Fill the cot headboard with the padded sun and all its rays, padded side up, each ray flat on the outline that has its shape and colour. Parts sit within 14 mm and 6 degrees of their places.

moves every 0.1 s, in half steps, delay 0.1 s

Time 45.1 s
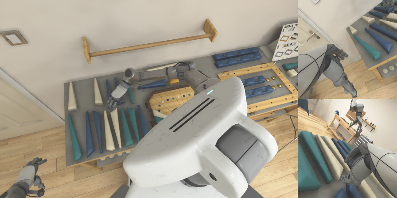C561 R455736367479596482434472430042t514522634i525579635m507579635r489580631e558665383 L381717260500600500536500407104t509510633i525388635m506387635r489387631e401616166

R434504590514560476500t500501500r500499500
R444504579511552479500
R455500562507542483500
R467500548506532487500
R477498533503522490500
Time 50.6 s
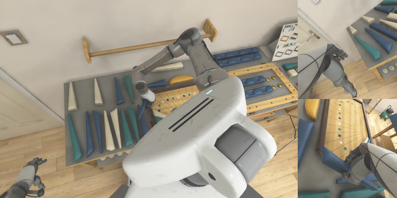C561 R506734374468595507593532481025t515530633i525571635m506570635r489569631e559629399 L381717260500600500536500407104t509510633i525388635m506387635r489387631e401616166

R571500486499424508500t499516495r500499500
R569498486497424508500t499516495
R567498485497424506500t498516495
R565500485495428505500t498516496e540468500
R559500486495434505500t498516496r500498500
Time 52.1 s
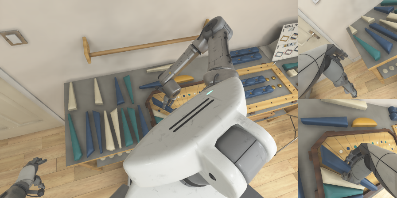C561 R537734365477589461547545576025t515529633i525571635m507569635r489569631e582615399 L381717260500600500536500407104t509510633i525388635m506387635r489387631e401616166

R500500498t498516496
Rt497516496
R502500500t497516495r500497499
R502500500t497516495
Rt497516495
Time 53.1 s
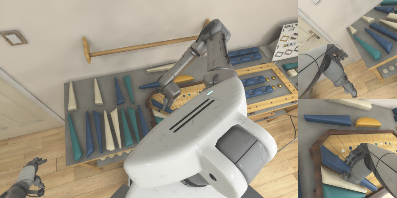C561 R537739365478589461540545580025t515529633i525571635m507569635r489568631e581618399 L381717260500600500536500407104t509510633i525388635m506387635r489387631e401616166

R500532498t497516496
R498524498t498513497i499495499m500495498r500499500
R498516498t499504499i500498499m500498499
R498508500t500499500i500501500m500501500r500501500
hold
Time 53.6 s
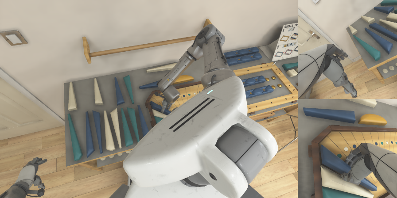C561 R536747365478589461539545580026t515528634i525571634m507570635r489569632e578624399 L381717260500600500536500407104t509510633i525388635m506387635r489387631e401616166

R502498500i500501500m500501500r500501500
R502492500498502502500t500499500i500501500m500501500r500501500
R502490500496506501500t500497500i500503500m500503500r500503500
R500490500492514503500t499496500i500504500m500504500r500504500
R500492502490518503500m500504500r500505500
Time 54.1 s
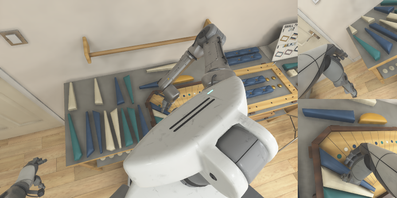C561 R536745365476588460542547578032t514526634i525574635m507573635r489571631e579623399 L381717260500600500536500407104t509510633i525388635m506387635r489387631e401616166

R498494502490516503500t500499500m500505500r500507500
R494494499492510503500i500502501r500505500
R493494495495504503500
R493496491
R493498491
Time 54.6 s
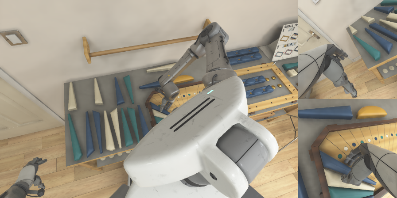C561 R534744364470585457548553570038t514524634i525578635m507578635r489579632e581621399 L381717260500600500536500407104t509510633i525388635m506387635r489387631e401616166

R495500493
hold
R500500498
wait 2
R502484500
R500468500t500499501i500501500r500501500
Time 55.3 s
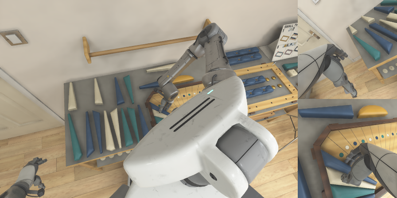C561 R533744363470585457548553570038t514524634i525578636m507578635r489579632e580622399 L381717260500600500536500407104t509510633i525388635m506387635r489387631e401616166

R489456492505504497500
R470454482507510493500t500498500i500502500m500501500r500502500e465490507
R439466461514520490500t500498500i500502500m500502500e416520510
R411484445518526484500t500499500i500501500m500501500r500500499
R392498434521530481500t500498500i500502500m500503500r500502500
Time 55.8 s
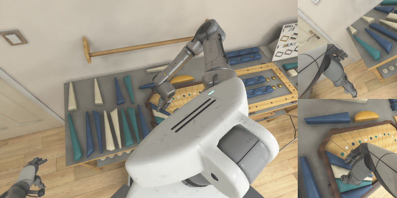C561 R526735360470588464556547569042t514522634i525580636m507579635r489581632e573620400 L381717260500600500536500407104t509510633i525388635m506387635r489387631e401616166

R387506431519532479500t500499500i500501500m500501500r500501500
R387508429520534477500t500498500i500502500m500502500r500503500
R387506429520534477500i500501500r500501500
R391506432518532476500t500498500i500501500r500501500
R400508437513528478500
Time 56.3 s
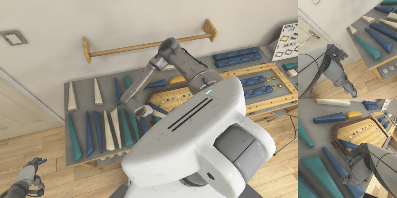C561 R497736344482598488581521554046t514520634i525582636m507582635r489583631e531641391 L381718260500600500536500407104t509510633i525388635m506387635r489387631e401616166

R415506445511524481500
R432504456508520485500
R450504468505516491500
R466502481503510494500
R485500492
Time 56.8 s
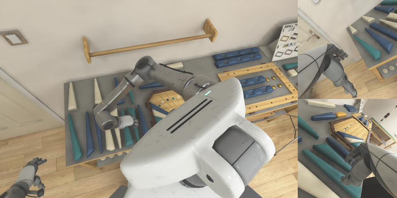C561 R476738331499600500593501537048t513519634i525582636m507582635r489583631e506650372 L381718260500600500536500407104t509510633i525388635m506387635r489387631e401616166

hold
hold
hold
R502500500500500500500
hold
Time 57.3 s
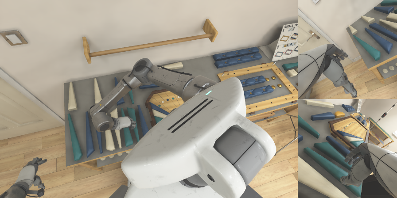C561 R474738330500600500594500535048t513519634i525582636m507582635r489583631e504651370 L381717260500600500536500407104t509510633i525388635m506387635r489387631e401616166

R502506498t500501500
R502516498
R502530500t500502500i500499500m500499500r500497500
R502542500t500506499i500496499m500498499
R502544500t500502500i500498500m500498500r500499500
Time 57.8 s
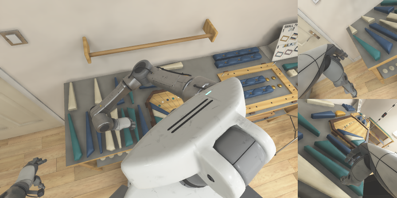C561 R474742330500600500594500535046t513520634i525582636m507582635r489582631e504653368 L381717260500600500536500407104t509510633i525388635m506387635r489387631e401616166

R502538500t501504500i500496500m500496500r500497500
R504526501500502502500t500503500i500496500m500496500r500495500
R504512499t501504500i500495500m500495500
Rt501504500i500495500m500495500r500495500
R502500500i500496500m500495500r500495500
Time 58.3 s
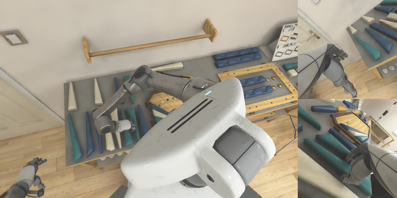C561 R474750330500600500594500534035t514525634i525576635m507577635r489576631e504657365 L381717260500600500536500407104t509510633i525388635m506387635r489387631e401616166

Ri500499500m499500500r500495500
Rt501510498i499496499m500499499r500499500
Rt501518496i499492498m500497499r500498499
R502492500t502519495i499491498m500496499r500497499
R502476500t502519495i499490497m500494498
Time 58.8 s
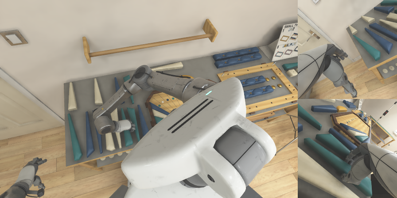C561 R473750330500600500594500534032t515527634i525574635m507575635r489574632e504657365 L381718260500600500536500407104t509510633i525388635m506387635r489387631e401616166

R506454501500502500500t501519495i499489497
R512436504500508498500t501518495
R524438514501524494500t501519495
R544458529501548490500t501519495
R561480541500564488500t501519495
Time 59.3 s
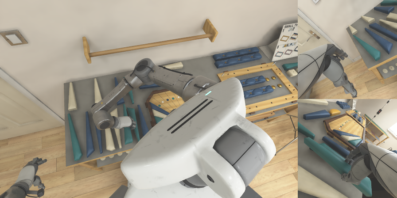C561 R477737332502600500597498522031t515527634i524574635m507574635r489574632e506652371 L381717260500600500536500407104t509510633i525388635m506387635r489387631e401616166

R568490546498572488500t501519495
R570494549496574487500t501519495
R570496547494576489500t501519495
R570496547492576489500t501519495
R570496547491574491500t501519495
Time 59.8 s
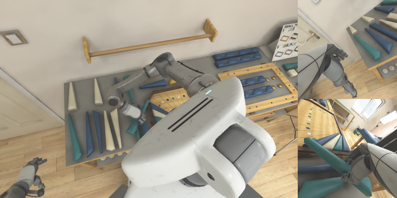C561 R494735344511599493589487457031t515527634i524574635m507574635r489574632e530654384 L381717260500600500536500407104t509510633i525388635m506387635r489387631e401616166

R572498549491574491500t501519495
R574498549489574492500t501519495
R574498549486574496500t501519495
R572498547486574498500t501519495
R574500547486574498500t501519495
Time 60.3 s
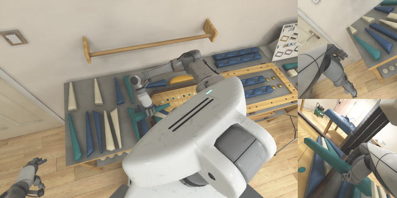C561 R512734356507597476541475412031t515527634i524574635m507574635r489574632e565654390 L381717260500600500536500407104t509510633i525388635m506387635r489387631e401616166

R574500545488572500500t501519495
R574500545488572502500t501519495m499495499
R575502543487572504500t501519495
R567502538489566505500t500519495
R558502531493556505500t500519495
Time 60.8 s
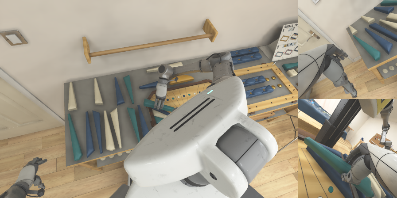C561 R531734367487593466479464409031t515527634i524574635m506574635r489574632e600649384 L381717260500600500536500407104t509510633i525388635m506387635r489387631e401616166

R545502523495544505500t500519495
R530502514497530506500t500519495
R517500509497518504500t500519495
Rt500519495
Rt500519495
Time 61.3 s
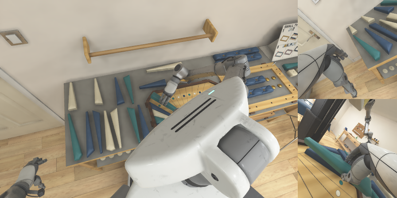C561 R539734373474591468454459421031t515527634i524574635m506574635r489574632e616646377 L381717260500600500536500407104t509510633i525388635m506387635r489387631e401616166

Rt500519495
Rt500519495
Rt500519495
Rt500519495
Rt500519495i500490498
Rt500519495
Rt499519495r500496499
Rt499519495
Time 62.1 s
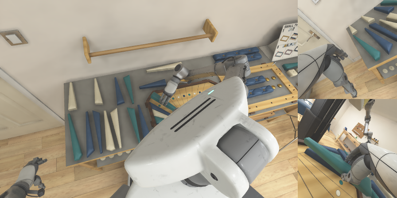C561 R539734373474591468454459421031t515527634i525574635m506574635r489574632e616646377 L381717260500600500536500407104t509510633i525388635m506387635r489387631e401616166

Rt499519495
R503500496t499519495
R505514497500502502500t499519495
R505528497t499519495
R502536498500502502500t499519495
R500536500t499519495m500495498
R500532498t499519495
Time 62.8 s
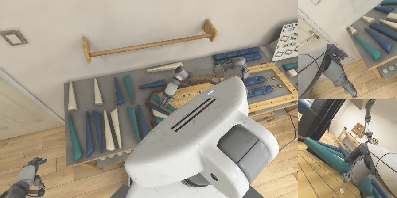C561 R539739372472591468454458422031t515527634i525574635m506574635r489574632e615650375 L381717260500600500536500407104t509510633i525388635m506387635r489387631e401616166

R498524498t499514497i499492498m500496499r500497499
R498516498t500505499i500497500m500499500r500499500
R498510500t500499500i500501500m500501500r500501500
hold
R502498500i500501500m500501500r500501500
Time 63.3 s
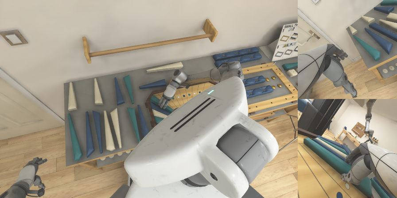C561 R538746372472590468454458422033t514525634i525574636m506575635r489575632e612655374 L381717260500600500536500407104t509510633i525388635m506387635r489387631e401616166

R502496498500500502500t500499500i500501500m500501500r500501500
R502494498498500502500t500497500i500503500m500503500r500503500
R500494498496500501500t499494500i500507500m500506500r500507500
R500494500495500503500t499495500i500506500
R498494498t500497500
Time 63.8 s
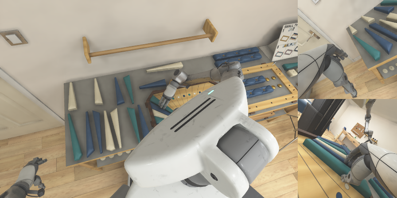C561 R538745372471590466454456423040t514522634i525579636m506579635r489579632e612655374 L381717260500600500536500407104t509510633i525388635m506387635r489387631e401616166

R495494495498500502500
R491496493
R489498490
R491498493
R493498495
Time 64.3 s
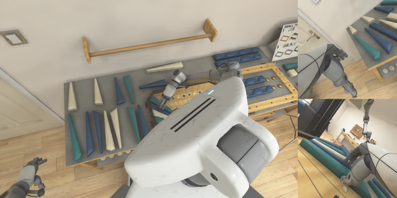C561 R536744371470589465455454424047t513519634i525582636m506582635r489583632e612656374 L381717260500600500536500407104t509510633i525388635m506387635r489387631e401616166

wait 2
Rt500501500
hold
R500496498
R502484498
R500468498
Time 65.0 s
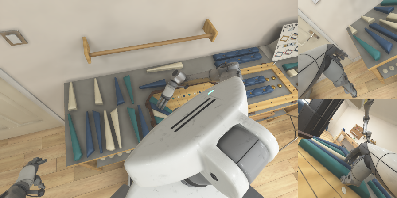C561 R535744371470589465455454424047t513519634i525582636m506582635r489583632e611656375 L381717260500600500536500407104t509510633i525388635m506387635r489387631e401616166

R485454490502504498500
R463452478505510497500
R431466458507518493500
R403484442510526489500t500499500
R389494431512530490500
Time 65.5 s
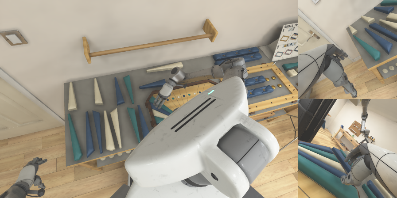C561 R527735367471591470448459425046t513520634i525582636m506582635r489583632e615650376 L381717260500600500536500407104t509510633i525388635m506387635r489387631e401616166

R383498430512530490500m500501500
R381500428510532487500
R385500431510530487500
R405498442508524489500
R428498455505520493500
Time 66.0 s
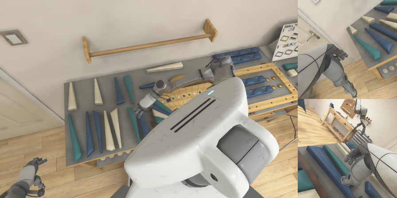C561 R497735349478597486425474440048t513519634i525582636m506583635r489583632e600653383 L381717260500600500536500407104t509510633i525388635m506387635r489387631e401616166

R439500463503516494500
R441498461503514494500
R441498461503514492500
R442496467503514492500
R447500472503514490500
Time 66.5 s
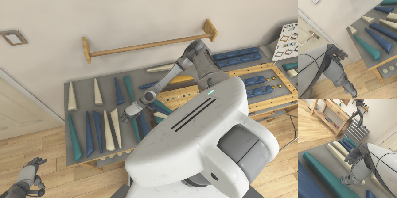C561 R479736339482598493415481452048t513519634i525582636m506583635r489583632e563639397 L381717260500600500536500407104t509510633i525388635m506387635r489387631e401616166

R448502468503514490500
R432502456504518488500
R409502444506524487500
R405504444506524485500e342472433
R416504449504520486500e374476433
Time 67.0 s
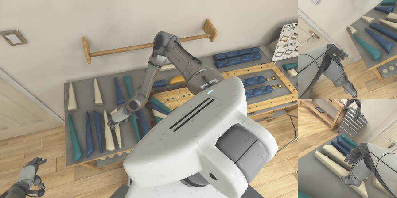C561 R460737329492600497406491466048t513519634i525582636m506583635r489583632e522628391 L381717260500600500536500407104t509510633i525388635m506387635r489387631e401616166

R439500461503516492500e413486445
R462498472503512496500e443492459
R482498485500506498500
hold
R503498496500500500500
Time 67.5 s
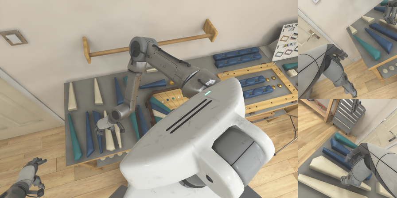C561 R446737321500600500402500479048t513519634i525582636m506583635r489583632e501624379 L381717260500600500535500407104t509510633i525388635m506387635r489387631e401616166

hold
hold
R500512500t500501500m500499500
R502526502t500502500i499497500m500498500r500498500
R501538504t500503500i499498500m500499500r500497500
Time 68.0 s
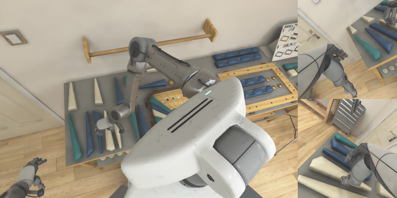C561 R445738320500600500402500479048t513519634i525582636m506583635r489583632e501625378 L381718260500600500536500407104t509510633i525388635m506387635r489387631e401616166

R501544504t501508499i499495499m500498499r500494500
R502542500t500503500i500497500m500497500r500497500e505540491
R502534498t501504500i500495500m500495500r500495500e501530490
R502520500t500503500i500496500r500494500
R502508500t500499500i500495500m500495500
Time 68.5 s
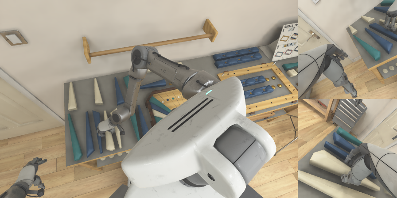C561 R445749321500600500402500479037t514524634i525577636m506579635r489577632e503635377 L381717260500600500536500407104t509510633i525388635m506387635r489387631e401616166

Ri501500500m500495500r500499499
R504500501i500501500m500495500
Rm500498500
Rt501508499i499494499
Rt501516497i499490498m500498499r500499500
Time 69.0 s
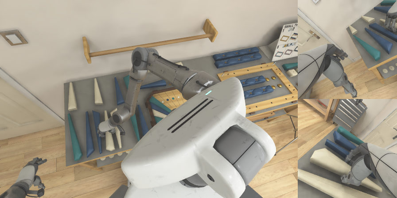C561 R445750321500600500402500479036t514522634i525576636m506573636r489574631e503636377 L381717260500600500536500407104t509510633i525388635m506387635r489387631e401616166

Rt502520495i499488497m500495498
Rt501519496
R504498501t501518496i499489497m500493498r500498500
Rt501518496
Rt501518496
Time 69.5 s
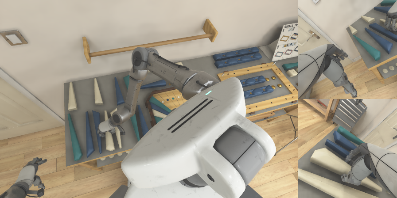C561 R445750321500600500402500479032t514525634i524573635m507573635r489573631e503636377 L381717260500600500536500407104t509510633i525388635m506387635r489387631e401616166

R502498500t501518496r500498500
Rt501518496
R502490500t501519496m500494498
R502474500t501519496r500497499
R504454503500498500500t501519496
R507434507500492498500t501519495e494436515
R515438524500474498500t501519495e508432525
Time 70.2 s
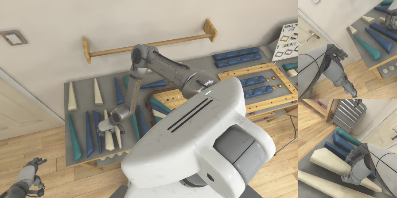C561 R445745321500600500402500479032t514525634i524573635m507573635r489573631e503632378 L381717260500600500536500407104t509510633i525388635m506387635r489387631e401616166

R528460544501450496500t501519495r500498500e541456540
R539482562501432492500t501519495
R546492571503426492500t501519495
R548496576505424493500t501518496r500497499
R546496573505424493500t501518496
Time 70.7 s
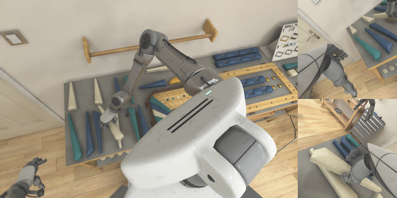C561 R452736333503600503422504437032t514525634i524573635m507573635r489573632e514622388 L381717260500600500536500407104t509510633i525388635m506387635r489387631e401616166

R544496571505424493500t501518496
R545496569507424495500t501519495
R549496568509422495500t501519495
R553496566508424497500t501519495
R558496563508424497500t501519496
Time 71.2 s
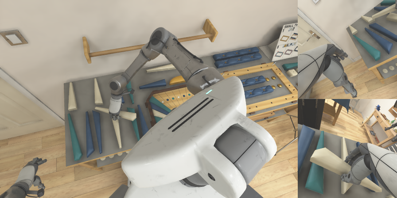C561 R464735352502599512481512402032t514525634i524573635m507573635r489572631e523624392 L381718260500600500536500407104t509510633i525388635m506387635r489387631e401616166

R562496558508422497500t501519496
R567498552508422499500t501519496
R574498545508424501500t501519495
R581498542508424503500t501519495
R588498537508424503500t501519495
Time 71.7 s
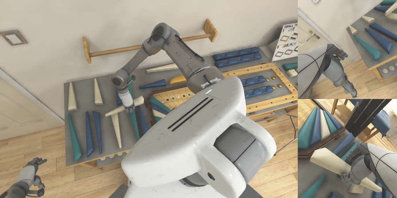C561 R480734366490598516548519415032t514525634i524573635m507573635r489572631e525619394 L381717260500600500535500407104t509510633i525388635m506387635r489387631e401616166

R594498532508422503500t500519495m499494498
R597498526507422505500t500519495e536472515
R602500523505424505500t500519495e556490518
R606500521503424505500t500519495e570488520
R606498521503424507500t500519495i500489498e578490517
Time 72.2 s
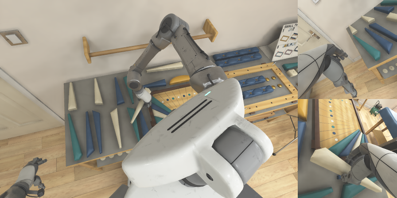C561 R503734374474596509590527467032t514525634i524573635m506573635r489572631e536612398 L381718260500600500535500407104t509510633i525388635m506387635r489387631e401616166

R606500519501422506500t500519495e589496515
R602500519501424506500t500519495e593492512
R600500519499426506500t500519495e600490506
R592500517499432506500t500519495e599490500
R579500513499442504500t500519495e594492495
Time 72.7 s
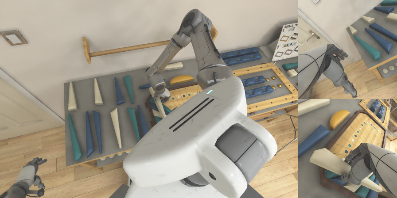C561 R529734378468594488588534533032t514525634i525573636m506573635r489572631e560608402 L381717260500600500536500407104t509510633i525388635m506387635r489387631e401616166

R561498511499456504500t500519495e578494493
R543498508500470502500t500519495
R527500506500482500500t500519495
Rt500519495
Rt500519495
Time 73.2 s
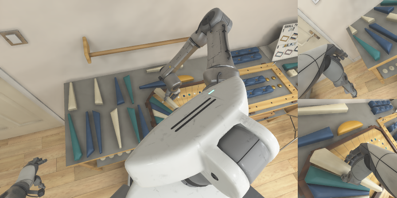C561 R543734381472593476569537562032t514525634i525573636m506573635r489572631e577606400 L381717260500600500536500407104t509510633i525388635m506387635r489387631e401616166

Rt500519495
Rt500519495
R505508497500498502500t500519495
R505524497501496504500t500519495
R504534499501496504500t499515497i499491498m500495499r500498499
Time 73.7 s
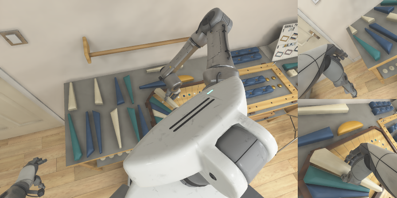C561 R544735380472593475568537563032t514525634i525573636m506573635r489572631e578607400 L381717260500600500536500407104t509510633i525388635m506387635r489387631e401616166

R502538500t499512497i499493498m500496498
R500534500t499510498i499494498m500497499r500499500
R500528498t499509498i499495499
R498518500t499505499i500498500m500499500
R498512500t500501500i500500501m500500501r500500499
